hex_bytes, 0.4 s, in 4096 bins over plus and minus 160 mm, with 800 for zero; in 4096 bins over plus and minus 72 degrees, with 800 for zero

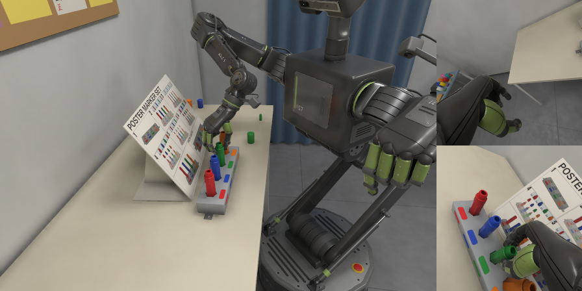R -37 494 768, 1 100 0, -92 1 -39, 21, tips 15 30 124, 23 65 125, 6 65 125, -10 43 56, -22 42 51. L 236 298 336, 0 100 0, 93 0 37, 27, tips 15 -17 125, 15 -75 125, 6 -44 74, -10 -41 66, -21 -39 59. Base. Camera 599, -4 53 85, 100 8 0

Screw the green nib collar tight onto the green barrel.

80D80B7F77F9810CF9F07800800800800800800800800800800800800800800800800800800800800800B73800800800800800800800800800800800800800800800800800800
